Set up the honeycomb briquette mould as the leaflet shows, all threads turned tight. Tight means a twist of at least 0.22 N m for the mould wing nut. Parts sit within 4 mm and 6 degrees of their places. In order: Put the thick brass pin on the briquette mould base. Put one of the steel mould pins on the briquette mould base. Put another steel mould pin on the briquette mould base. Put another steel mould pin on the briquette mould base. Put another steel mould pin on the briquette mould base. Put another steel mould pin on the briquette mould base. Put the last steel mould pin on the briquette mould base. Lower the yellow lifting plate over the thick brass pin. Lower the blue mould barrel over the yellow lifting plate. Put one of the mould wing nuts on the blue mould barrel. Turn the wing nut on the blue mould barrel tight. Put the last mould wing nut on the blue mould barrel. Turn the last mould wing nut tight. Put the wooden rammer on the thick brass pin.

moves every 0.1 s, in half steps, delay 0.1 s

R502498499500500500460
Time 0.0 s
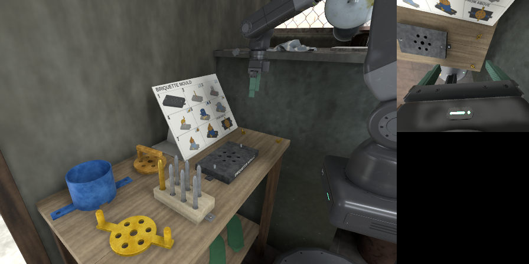C524 R551551453500600500539500592110e593443386

R494500492500500500460
R485502481500502500460
R469504463
R450508442500504500460
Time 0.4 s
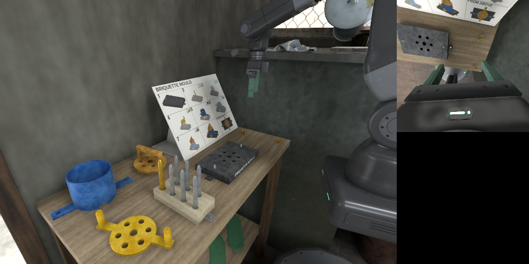C524 R549552450500600500540500592081e593443386

R438510429500506500460
R431510424500506500460
R430512423501506502479
R431512422500506503500
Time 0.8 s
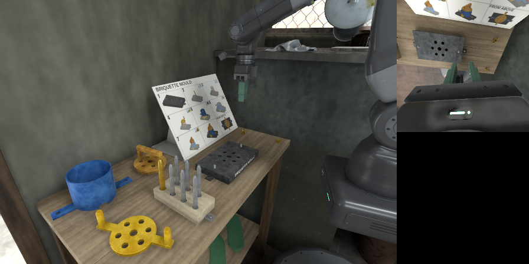C524 R535554435501600500543499590026e589443381

R431512422498506501500
R431512424498506501500
R430512423498506501500
R430510423500506500500
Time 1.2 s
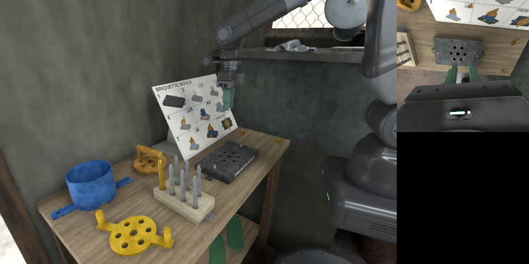C524 R519557418500600500548500588026e583444376

R430512423500506500500
R430512423498506501500
R433512423498506501500
R433510423498506501500
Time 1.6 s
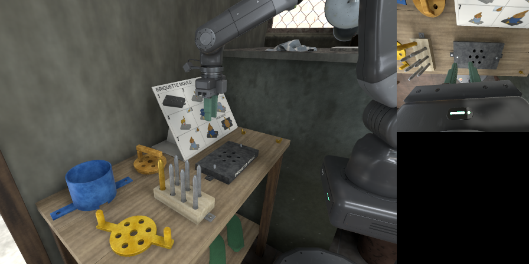C524 R503560400501600500552499586026e573447371

R431510424498506501500
R431512424498506501500
R431512424501506502500
R431510424501506502500
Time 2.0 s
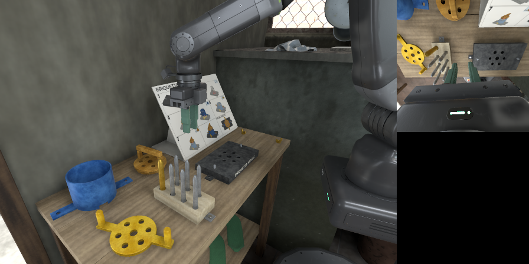C524 R487563383501600500556500583026e563452365

R435512426498506501500
R440514433498506501500
R452528448498506501500
R470546465498506501500
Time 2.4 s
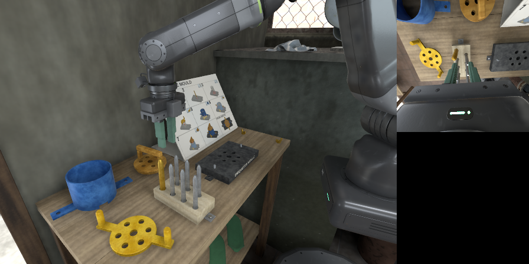C524 R473566368501600500560499580026e553459358

R487556483
R496556495
R501544502
R503528500
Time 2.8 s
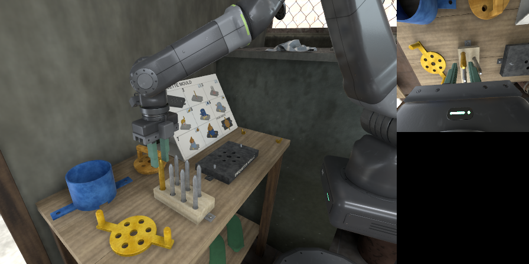C524 R469579364500600500561500579026e545466355

R503512500
R503502500
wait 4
R504498502
R504496502
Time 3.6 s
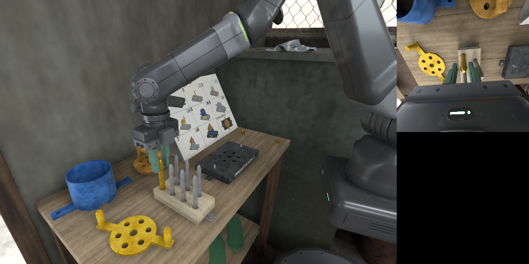C524 R469581364500600500561500579026e543467355

hold
hold
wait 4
R502500503
R501500504500500500474
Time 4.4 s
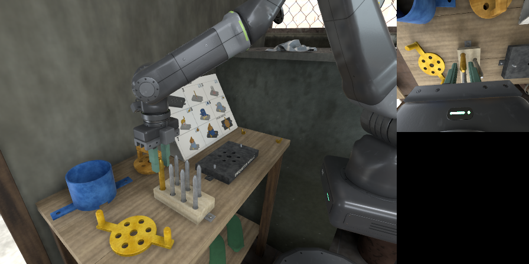C524 R470581364500600500561500579026e543467355

hold
hold
hold
hold
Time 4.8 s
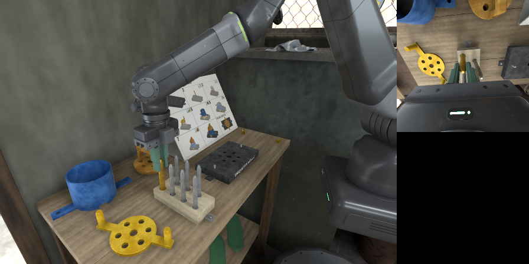C524 R469581365500600500561500579015e543467355

hold
R503496500
R503484500
R503464500
R503434500
R503408500
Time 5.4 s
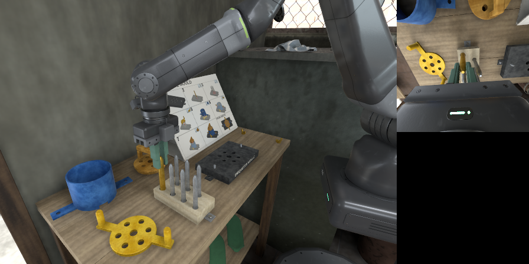C524 R469578364500600500561500579015e545466355

R501394502
R504394505
R517406515
R534424527
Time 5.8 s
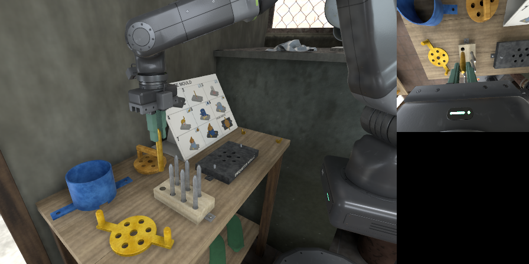C524 R470557365500600500561500579015e553459356

R553458545
R569492560
R577516567
R580526567
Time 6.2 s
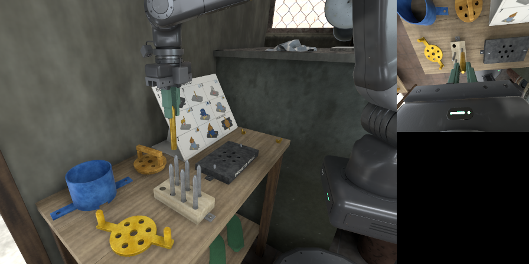C524 R480547374500600500561500579015e564452360

R580530567
R580528567
R580528567
R580530567
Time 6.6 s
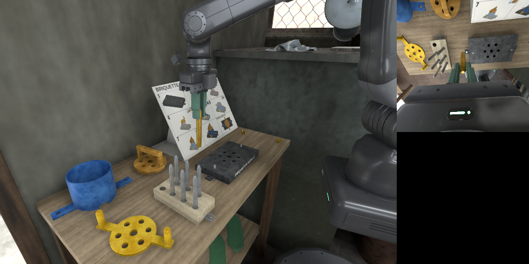C524 R498554389500600499561500579015e573447366

R580530567
R577528567
R569532560
R557540547
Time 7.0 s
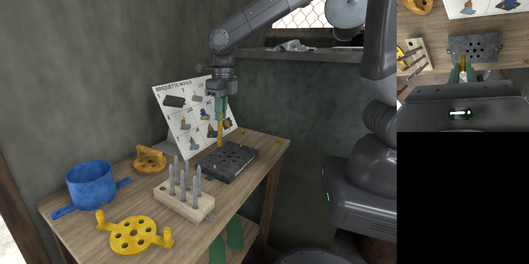C524 R515561404500600499561501579015e580445371

R535548529
R517550512
R508538504
R503522500
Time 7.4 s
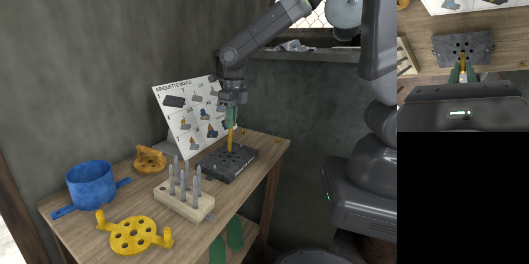C524 R523572411500600500561500579015e577447376

R502508499
hold
hold
hold
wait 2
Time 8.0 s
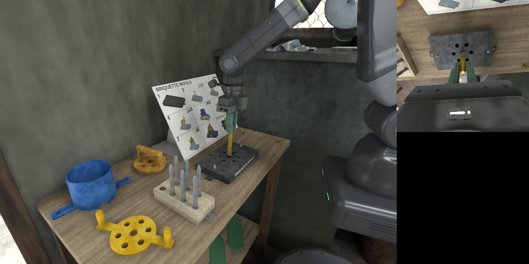C524 R523575412500600500561500579015e575448377

R500498497
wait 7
R502500499
R502504499
R502508499
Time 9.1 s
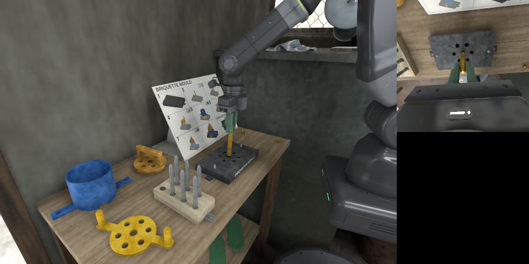C524 R523575411500600500561500579015e575448376

R503508500
R503508500
R502508499
R502508499
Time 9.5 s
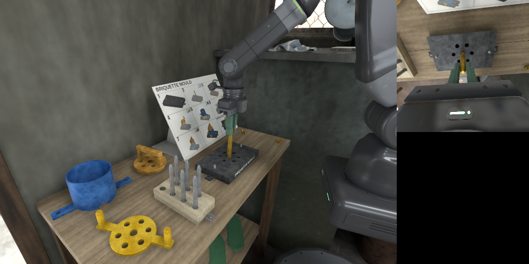C524 R523577411500600500561500579015e573448377

R500508500
R500510500
R502510499
R504508499
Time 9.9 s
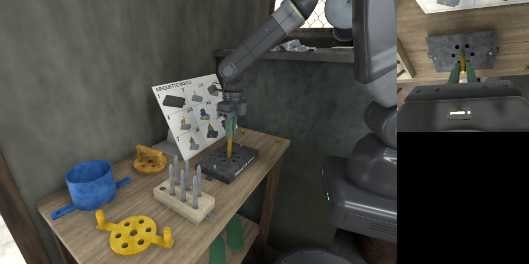C524 R523580411500600500561500579015e571450378

R503506500
hold
R502500499
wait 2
R502498499
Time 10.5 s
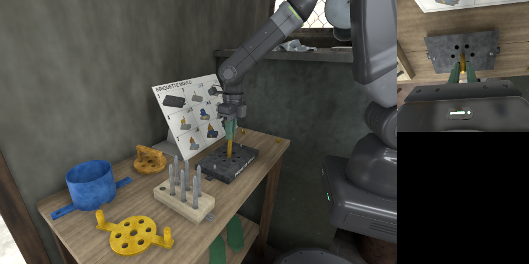C524 R523581411500600500561500579015e570450378

hold
hold
hold
R502498499500500500511
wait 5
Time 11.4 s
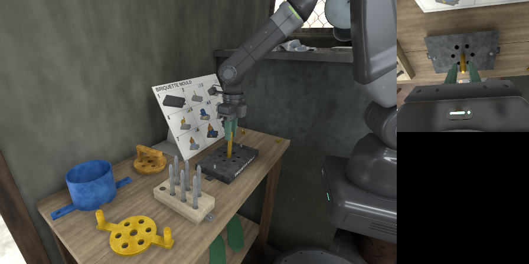C524 R523581411500600500561500579026e570450378

R501496502
R501486502
R502468499
R500442497
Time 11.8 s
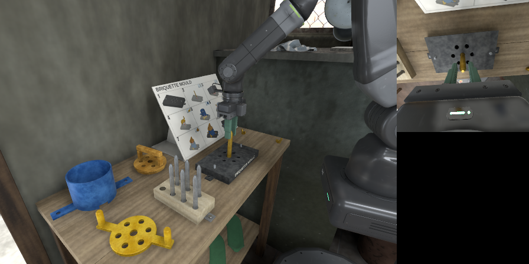C524 R523579412500600500561500579026e571450378

R497426492
R487428477
R472444458500500500496
R455470439
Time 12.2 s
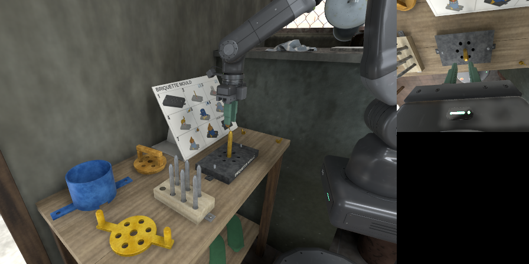C524 R521564408500600500561500579026e580445373

R444490425
R442500419
R442502419
R443502420
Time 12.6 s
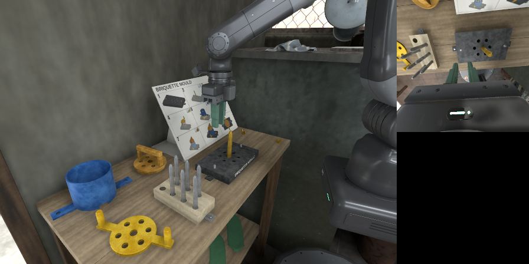C524 R508562391501600500561499579022e577446367

R443500420
R443500420
R444504422
R452512431
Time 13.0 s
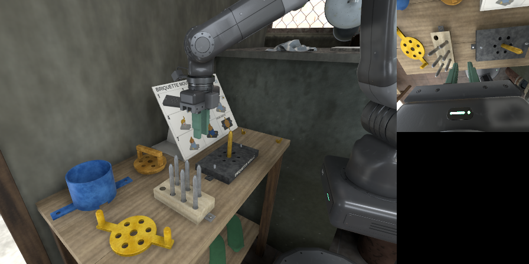C524 R495563373501600500561499579022e570449361

R461528447
R477550467
R491564485
R499560496
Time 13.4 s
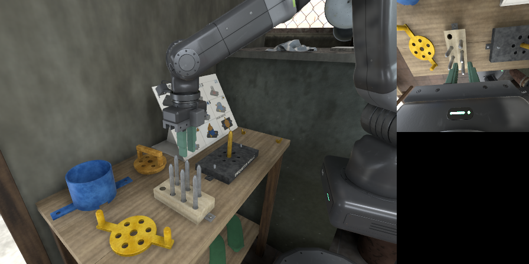C524 R488571363501600500561499579022e561454355

R500546500
R503530500
R504516502
R504506502
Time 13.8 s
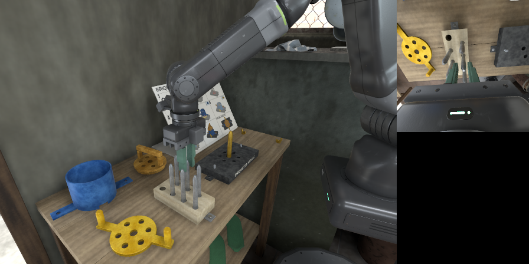C524 R487581363500600500561500579022e554458354

hold
R501498502
hold
hold
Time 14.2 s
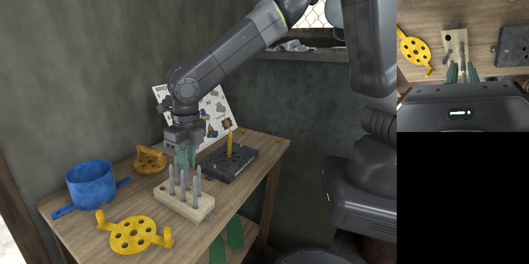C524 R487581363500600500561500579022e554459354

hold
hold
R504498502
hold
hold
R503498500500500500478
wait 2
